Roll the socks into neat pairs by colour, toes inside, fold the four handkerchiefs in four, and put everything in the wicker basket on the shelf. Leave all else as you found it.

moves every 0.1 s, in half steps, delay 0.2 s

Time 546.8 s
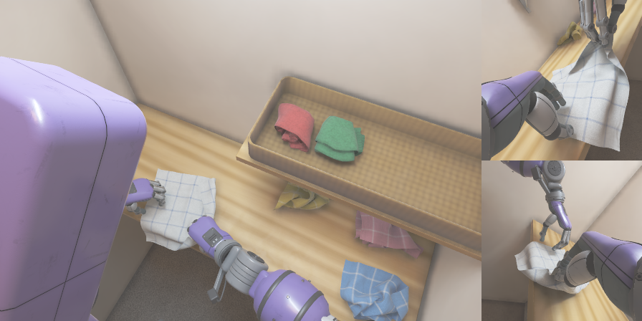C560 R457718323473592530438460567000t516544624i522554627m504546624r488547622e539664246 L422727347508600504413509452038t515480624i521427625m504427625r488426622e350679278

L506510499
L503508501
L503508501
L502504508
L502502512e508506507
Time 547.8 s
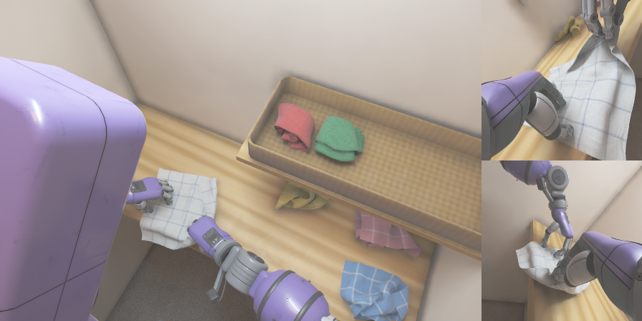C560 R457718323473591530438460567000t516544624i522554627m504546624r488547622e539664246 L425730350506600503412507452037t515480624i521427625m504427625r488426622e354682282

L502500529
L504500528
L504500528
L504500528
L503500526m500499500
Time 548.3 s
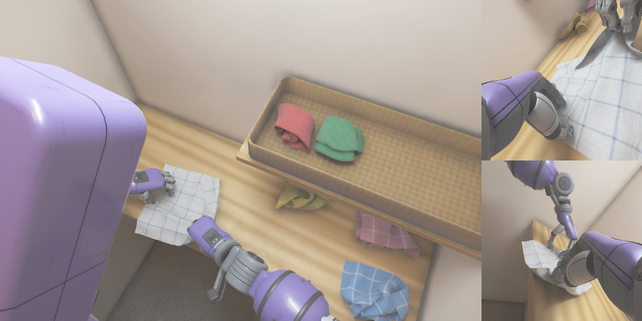C560 R457718323473592530438460567000t516544624i522554627m504546624r488547622e539665246 L426730357506600503412507452037t515479624i521427625m504427625r488426622e356682287

L502492515501500497500t500501500
L500484504502500496500i500499500r500499500
L498478501504500495500
L496478498504500495500t500502500i500498500m500499500r500498500
L479482487506502490500t500501500i500499500r500499500
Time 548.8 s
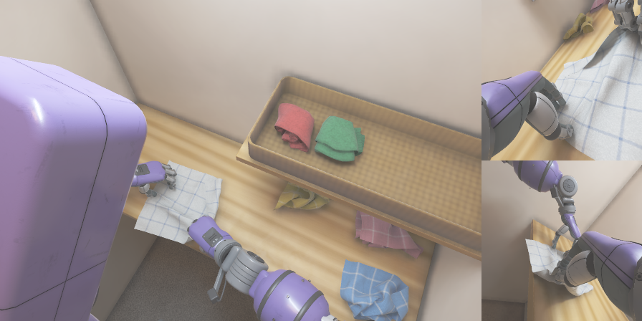C560 R457718323473592530438460567000t516544624i522554627m504546624r488547622e539665246 L426728361507600504412509452038t515480624i521427625m504426625r488426622e357682290

L461486472507504484500t500502500i500499500m500498500r500499500
L449490462509506479500i500499500r500499500e449474442
L449490462509506479500t500502500i500498500m500498500r500498500
L450492464510504481500
L451492466510504481500t500502500
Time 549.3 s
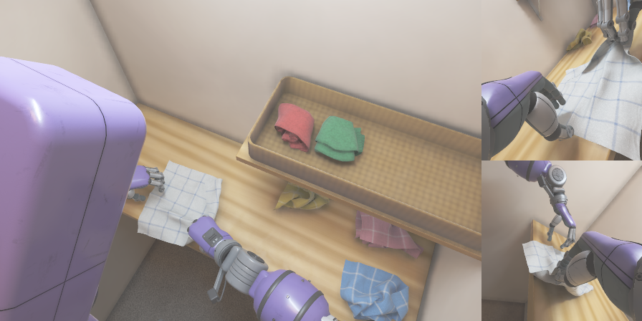C560 R457718323473591530438460567000t516544624i522554627m504546624r488547622e539664246 L418723355520597510413523456042t515482624i521425625m504424625r487424622e348678282

L448492465510506481500t500501500m500499500r500499500
L450492469508506482500
L469496478505502488500
L491498492
hold
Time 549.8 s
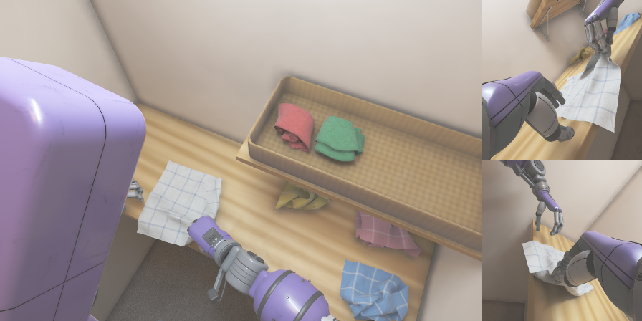C560 R457718323473591530438460567000t516544624i522554627m504546624r488547622e539664246 L406721347537591517417540462045t515483624i521423625m504423625r487422622e340671266

hold
L501506497502504496500t500503500i500497500m500498500r500498500
L501510493504506491500m500497500r500497500
L501512490505506488500t500505500i500495500m500496500r500496500
L502512492505506488500t500502500i500498500m500498500r500498500
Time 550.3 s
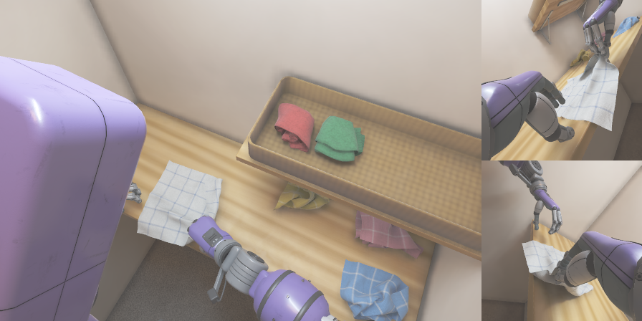C560 R457718323473592530438460567000t516544624i522554627m504546624r488547622e539664246 L406721346539591517417542464047t515484624i521422625m504422625r487421622e340671266

L502514492503506489500t500504500i500496500m500496500r500496500
L502514492503506489500t500502500i500498500m500498500r500498500
L502512492505506488500t500505500i500495500m500495500r500495500
L502512492505506488500t500502500i500498500m500498500r500498500
L503516494504506491500t500505500i500495500m500495500r500495500
